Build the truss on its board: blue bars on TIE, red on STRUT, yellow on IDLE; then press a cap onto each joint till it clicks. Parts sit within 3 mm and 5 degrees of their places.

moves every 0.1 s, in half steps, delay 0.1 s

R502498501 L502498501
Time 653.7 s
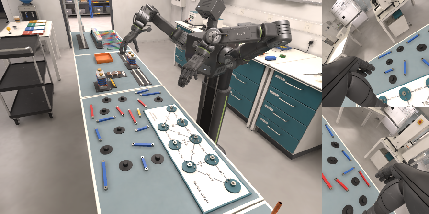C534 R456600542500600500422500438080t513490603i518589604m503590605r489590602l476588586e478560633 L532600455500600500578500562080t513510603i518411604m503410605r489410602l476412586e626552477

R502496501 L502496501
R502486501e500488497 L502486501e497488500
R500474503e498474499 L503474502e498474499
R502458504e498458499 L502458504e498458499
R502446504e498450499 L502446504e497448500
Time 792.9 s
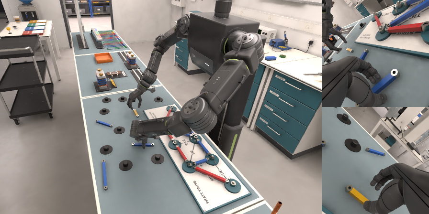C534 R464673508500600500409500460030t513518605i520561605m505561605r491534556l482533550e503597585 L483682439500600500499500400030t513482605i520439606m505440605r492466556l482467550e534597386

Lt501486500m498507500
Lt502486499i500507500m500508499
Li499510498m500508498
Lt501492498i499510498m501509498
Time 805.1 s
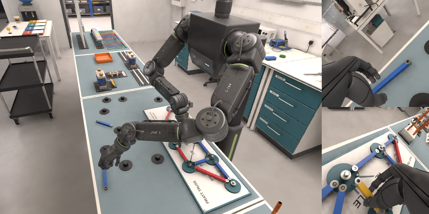C534 R536674442494598517552518416007t514522607i518544605m502539601r491534556l482533550e492617519 L450670393501600500596500529029t513482604i520439606m506439605r492466556l482467550e544602380

L467532499499500502500
L490526498
hold
hold
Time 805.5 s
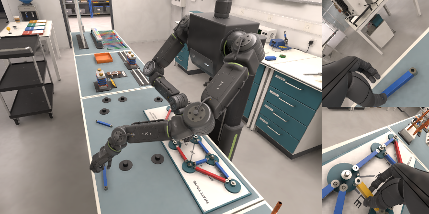C534 R536674442494598517551518416007t514522607i518544605m502539601r491534556l482533550e492617519 L443675392500600500596500529029t513482604i520439606m506439605r492466556l482467550e535602388

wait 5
R501498503
hold
hold
R502500501503490497500
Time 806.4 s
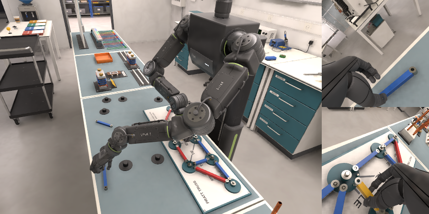C534 R535674443494598517551518416007t514522607i518544605m502539601r491534556l482533550e492617519 L443675392500600500596500529029t513482604i520439606m506439605r492466556l482467550e535603389

R502500501506480494500
R500500500505480493500e485482477
R502500501
R502502501
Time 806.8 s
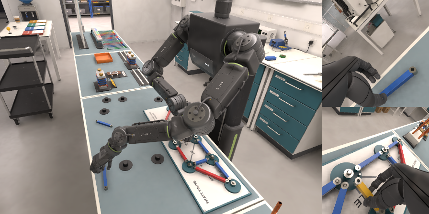C534 R535675442495598519559518422007t514522607i518544605m502539601r491534556l482533550e490616517 L443675392500600500596500529029t513482604i520439606m506439605r492466556l482467550e535603389

R503506503
R501510503
R501514503
R501516503
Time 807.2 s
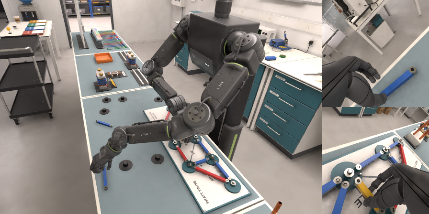C534 R535676443495598519560518422007t514522607i518544605m502539601r491534556l482533550e490615517 L443675392500600500596500529029t513482604i520439606m506439605r492466556l482467550e535603389

R501518503
R501514503
hold
hold
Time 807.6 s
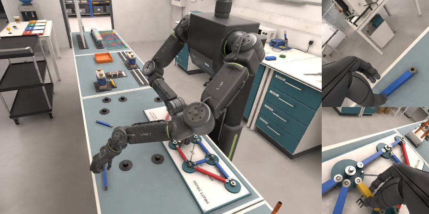C534 R536679442496598519560518422007t514522607i518544605m502539601r491534556l482533550e491616517 L443675392500600500596500529029t513482604i520439606m506439605r492466556l482467550e535603389

hold
R499500502502500501500t499505499i500499499m500502500
Rt500501500i500500501m500499500
Rt500499500i500501500m500501500
R501498503t500498500i500501500m500501500
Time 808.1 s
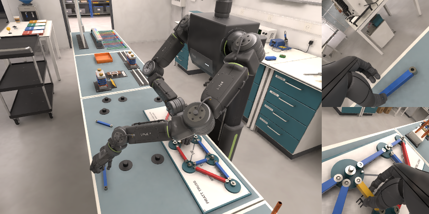C534 R535679443495598519560518422008t515522607i518545605m502540601r491534556l482533550e491616516 L443675392500600500596500529029t513482604i520439606m506439605r492466556l482467550e535603389

Rt500498500i500502499m499502500
R501494503t500497500i500503500m499503501
R499476502t499497498i500510500m499512502
R492458505498502499500t498496498i501513501m501517503
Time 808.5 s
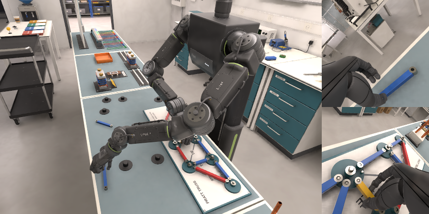C534 R535678443495598520560519422014t515519607i518547605m502543602r491534556l482533550e491616516 L443675392500600500596500529029t513482604i520439606m506439605r492466556l482467550e535603389

R463448519496502499500t498498498
R432452535492504497500t499500499i501507501m503509502
R401468549490506498500i501503500
R388484557490506498500m502502501
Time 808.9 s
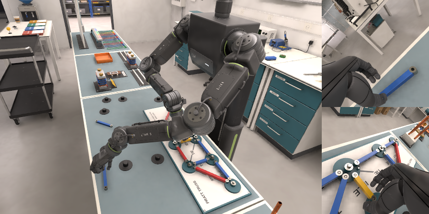C534 R528670446496599517559516421030t513517605i519560606m503559605r491534556l482533550e486613521 L444675392500600500596500529029t513482604i520439606m506439605r492466556l482467550e535603389

R380494561490508498500t499501500
R378498560488508498500m501501500
R379498558488508498500
R379498558488508498500 L504498501
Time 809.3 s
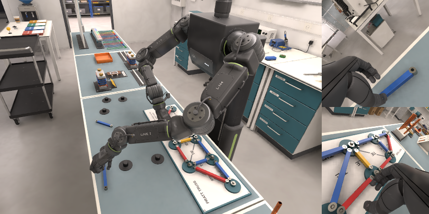C534 R507669456498599510555509417030t513518605i520561605m505560606r491534556l482533550e480606537 L443675392500600499596500529029t513482604i520439606m506439605r492466556l482467550e535603389

R379498558490508498500
R382502557489506500500
R395510549491506501500
R413520541491504501500
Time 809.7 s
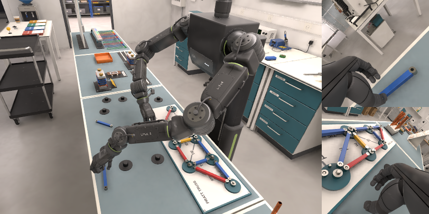C534 R486669465500600503552503415030t512518605i520561605m505561605r491534556l482533550e478599550 L443675392500600499596500529029t513482604i520439606m506439605r492466556l482467550e535603389

R443530528
R471532515e503506497
R491524507500502500500e500504494
hold
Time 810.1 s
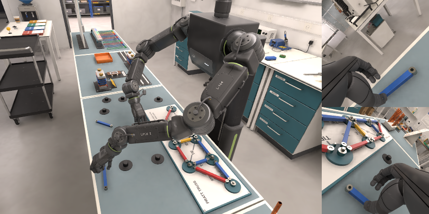C534 R477673470500600500551500414030t512518605i520561605m505561605r491534556l482533550e479599554 L443675392500600499596500529029t513482604i520439606m506439605r492466556l482467550e535603389

hold
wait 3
R503500499
R505498498
hold
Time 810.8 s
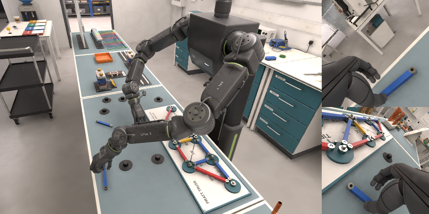C534 R476675470500600500550500413030t512518605i520561605m505561605r491534556l482533550e478599553 L443675392500600499596500529029t513482604i520439606m506439605r492466556l482467550e535603389

hold
hold
R502518501500498500500
R500536500
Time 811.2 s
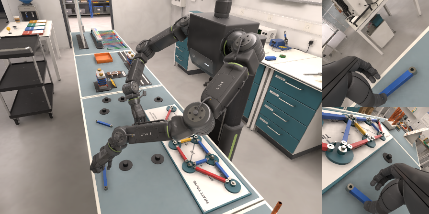C534 R477675470500600500550500413030t512518605i520561605m505561605r491534556l482533550e478599553 L443675392500600499596500529029t513482604i520439606m506439605r492466556l482467550e535603389

R500544500
R500536500
R503522499
R502510501
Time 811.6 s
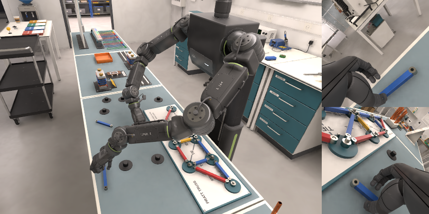C534 R476682470500600500551500414030t512518605i520561605m505561605r491534556l482533550e480602551 L443675392500600499596500529029t513482604i520439606m506439605r492466556l482467550e535603389

hold
hold
hold
Rt501513500i498495501m498494501
Rt501514500m498493500
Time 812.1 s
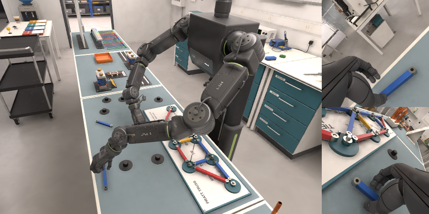C534 R476683470500600500551500414030t512518605i520561605m505561605r491534556l482533550e480603550 L443675392500600499596500529029t513482604i520439606m506439605r492466556l482467550e535603389

Rt502515499i499495501m498492500
Rt501510498i499492499m499491498
Rt501506499i500491499m500491498
Rt501508498i499490498m501491497
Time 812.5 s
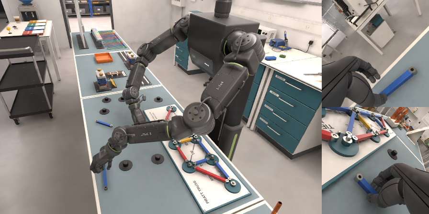C534 R476683470500600500551500414008t514532604i518554606m503552606r491534556l482533550e480603550 L444675392500600499596500529029t513482604i520439606m506439605r492466556l482467550e535603389

Rt501513496i500489497m501492497
Rt500519493i499489496
Rt500521492
Rt499523491
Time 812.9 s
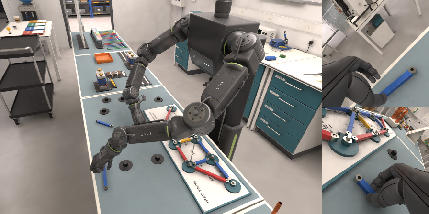C534 R476683470500600500551500414007t514531605i519551606m503549605r491534556l482533550e480603550 L443675392500600499596500529029t513482604i520439606m506439605r492466556l482467550e535603389

Rt499523491
hold
hold
R503482499
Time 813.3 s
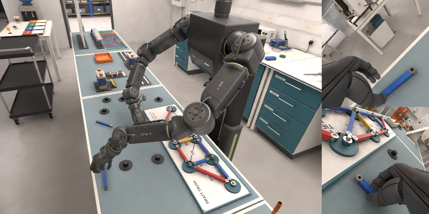C534 R476682470500600500551500414006t513533605i518553606m503551606r491534556l482533550e480603550 L443675392500600499596500529029t513482604i520439606m506439605r492466556l482467550e535603389

R506462500
R520436503
R541424510
R572438518
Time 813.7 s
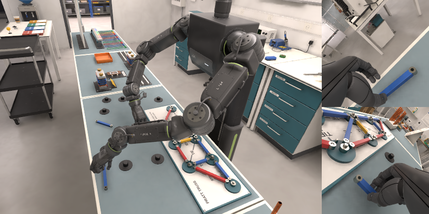C534 R477677470500600500551500414006t513533605i518553606m503552606r491534556l482533550e479600552 L443675392500600500596500529029t513482604i520439606m506439605r492466556l482467550e535603389

R598462523
R616484527e515498535
R620494526
R621498529501498498500
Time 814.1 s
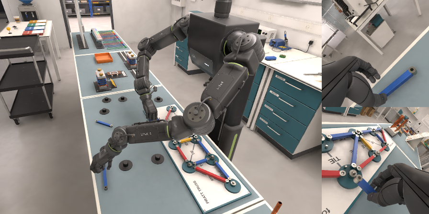C534 R494669474499600500551501414006t513533605i518553606m503552606r491534556l482533550e481597560 L444675392500600499596500529029t513482604i520439606m506439605r492466556l482467550e535603389

R618502526
R604506523
R587514519
R559520513
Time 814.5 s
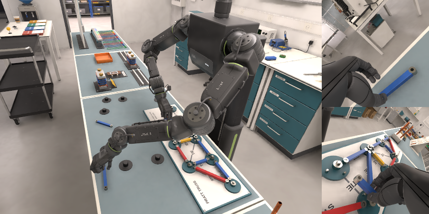C534 R513670478500600501551501414006t513533605i518553606m503552606r491534556l482533550e486601565 L444675392500600499596500529029t513482604i520439606m506439605r492466556l482467550e535603389

R535524508
R516518504
hold
hold
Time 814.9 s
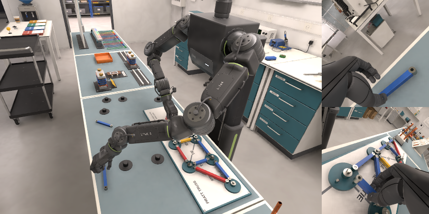C534 R519673479500600501551500414006t513533605i518553606m503552606r491534556l482533550e489604566 L443675392500600499596500529029t513482604i520439606m506439605r492466556l482467550e535603389

R502500501
hold
L502500501
R502500501497506501500 L504516501
R502502501493510502500 L503532503
R502504501 L506540502
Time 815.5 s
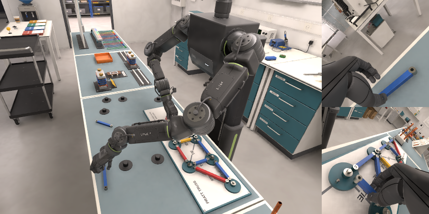C534 R519674479500600500551500414006t513533605i518553606m503552606r491534556l482533550e490604566 L443676392500600500596500529029t513482604i520439606m506439605r492466556l482467550e535603389

L503534503
R500504500 L504522501
R502506501
R502508501
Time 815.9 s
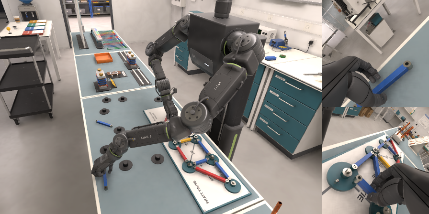C534 R519674479500600498548498412006t513533605i518553606m503552606r491534556l482533550e491605567 L444682393500600500596500529029t513482604i520439606m506439605r492466556l482467550e534605393

R502508501
R502506501
R503504499
hold
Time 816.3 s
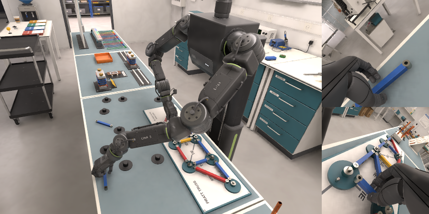C534 R519676479500600498548498412006t513533605i518553606m503552606r491534556l482533550e491605567 L444683393500600499596500529029t513482604i520439606m506439605r492466556l482467550e534605393

R503502499
R502500501
hold
hold
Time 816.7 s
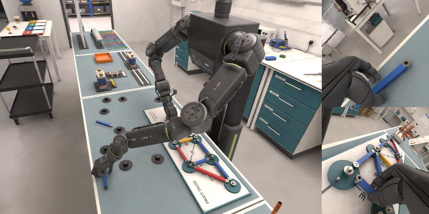C534 R519676479500600498548498412006t513533605i518553606m503552606r491534556l482533550e491605567 L444683393500600499596500529029t513482604i520439606m506439605r492466556l482467550e534605393

hold
R502504501
R502508501499502502500
R502510501
R502510501
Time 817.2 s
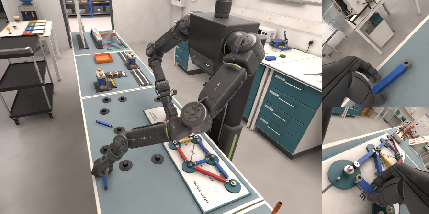C534 R519677479500600498548498412006t513533605i518553606m503552606r491534556l482533550e492606567 L444682393500600499596500529029t513482604i520439606m506439605r492466556l482467550e534605393

R502508501500500500500
hold
hold
hold
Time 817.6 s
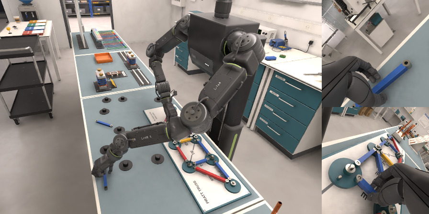C534 R519678479499600497547498412006t513533605i518553606m503552606r491534556l482533550e492606567 L444682393500600499596500529029t513482604i520439606m506439605r492466556l482467550e534605393

Lt501489500i499505500m497506501
Lt500487500i499506500
Lt501487500i499506500m498507500
Lt501489499i499507499m500508498
Lt501493499i499507499m501509498
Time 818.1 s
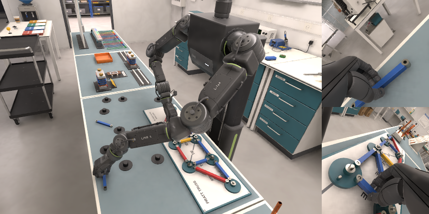C534 R519678479499600497547498412006t513533605i518553606m503552606r491534556l482533550e492606567 L444682393500600499596500529011t514470604i519445606m503446606r492466556l482467550e534605393

Lt501493499i499508499m501509498
Lt500489497i500507499m500508498
Lt500484495i500508499m500509497
Lt500481493i500509498
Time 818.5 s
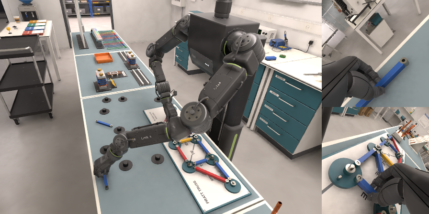C534 R519678479499600497547498412006t513533605i518553606m503552606r491534556l482533550e492606567 L444682393500600499596500529007t514469605i518449606m503450606r492466556l482467550e534605393

Lt499480492
Lt498479492
hold
hold
R502500501t499502499i500494498m500496498 L503480499500502500500
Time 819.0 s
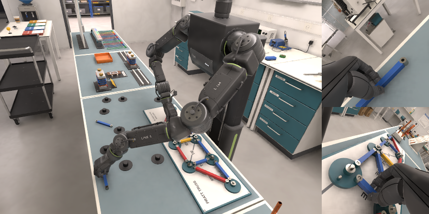C534 R519678479499600497547498412006t513533605i518553606m503552606r491534556l482533550e492606567 L444682393500600499596500529006t514468605i519448607m503450606r492466556l482467550e534605393

Rt500499500i500499500m500499500 L506458500
Ri500501500m500501500 L523432508500508500500
Rt500499500i499502500m500502500 L549422518500512500500e554474428
R502498501t500499500i499503500m500503500 L582438527500518500500
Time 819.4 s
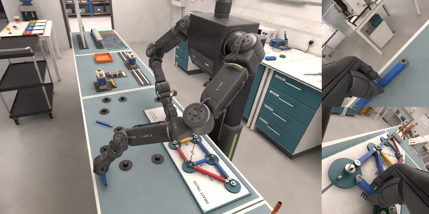C534 R519678479499600497547498412009t513531605i519554606m503552606r491534556l482533550e492606567 L445677393500600499596500528006t513468605i519448607m503449606r492466556l482467550e536604389

R502494501t500498500i500503500m500503500 L606464536503520499500
R500478500t500490499i501507499m501508499 L623488542503522499500
R491460501500504500500t500488499i501507499m501509499 L627496544503524499500
R462452499500510500500i501504499m502506499 L627498544501524498500
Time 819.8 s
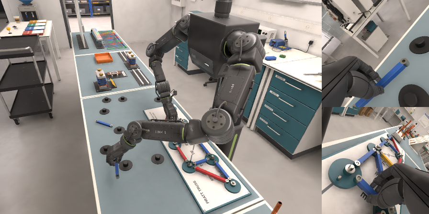C534 R519677479499600497547498412016t513528605i518558606m503557606r491534556l482533550e492606567 L460669398500600500598500518006t513468605i519448607m503449606r492466556l482467550e551602376

R428454500500518500500i501500500m502501500 L626500545501526498500e584484462
R398470499500526500500 L624500545501526498500e581480465
R381484500500530500500 L624500545502526501500e579478471
R375496499500534500500m500499500 L626500545503526499500
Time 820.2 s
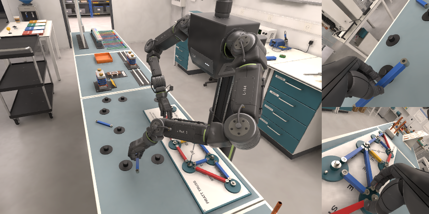C534 R509670479499600498539498408030t513518604i519561606m505562605r491534556l482533550e489600570 L482669406500600499600500503006t513468605i519448607m503449606r492466556l482467550e566600370

R373498499500534500500 L628500546503526499500
R373498499502536501500 L629500544501526498500
R373498499502536501500 L627500544500526500500
R372498501502538501500 L624500545500524500500
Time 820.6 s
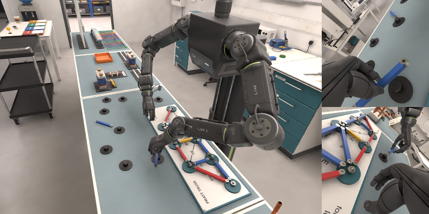C534 R490669479499600498522498403030t513518604i520560606m505561605r491534556l482533550e486596570 L500669412500600500599500490006t513468605i519448607m503449606r492466556l482467550e580596366

R372498501500538500500 L626500545503524499500
R370498500500538500500 L624500545503522499500
R373500499500536500500 L623500542503522499500
R373500499500536500500 L609506539500518500500
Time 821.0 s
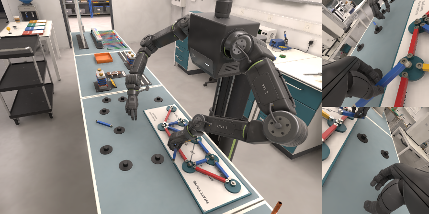C534 R467669479500600499500499400030t513518604i520560606m505561605r491534556l482533550e483595567 L522669420499600500597501476006t513468605i519448607m503449606r492466556l482467550e593591365

R373500499502536501500e476498460 L595512532501516498500e533482501
R373498499501534503500 L566520524e518496504
R375500499501532503500 L540524514501506498500
R389510500501526503500 L519520507
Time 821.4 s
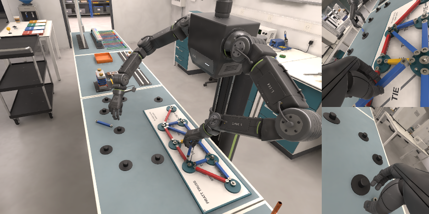C534 R445669478501600499479499402030t513518604i520560606m505561605r491534556l482533551e479595560 L540670426500600500594500465006t513468605i519448607m503449606r492466556l482467550e600588365

R411522500500522500500
R442530500500514500500
R470532500501510503500
R491524501501504503500
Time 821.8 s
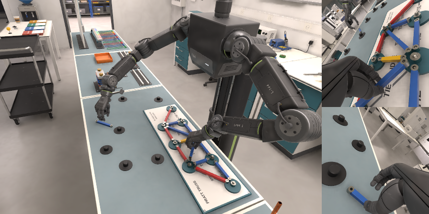C534 R425672478501600499463500407030t513518604i520560606m505561605r491534556l482533551e476597551 L543673427500600500593500464006t513468605i519448607m503449606r492466556l482467550e600589365

hold
hold
hold
R501518503 L502502501502496507500
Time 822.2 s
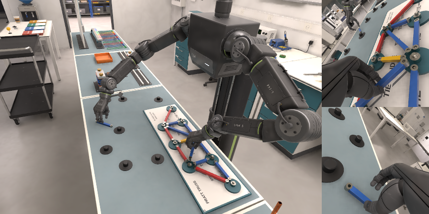C534 R423675478500600500461500408030t513518604i520560606m505561605r491534556l482533551e477598549 L543673427500600501593500464006t513468605i519448607m503449606r492466556l482467550e600589365

R501536503 L502504501502494511500
R501544503 L504504501502494511500
R503538503 L504504501
R502522501 L502504501501498503500
